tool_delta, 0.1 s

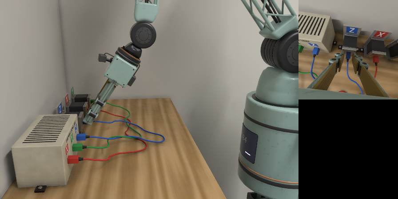R -208 340 890, -55 83 -5, -9 0 100, 33. Base. Camera 413, 0 30 95, 100 0 0

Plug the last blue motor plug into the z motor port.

R500500500500500500502 B500500500
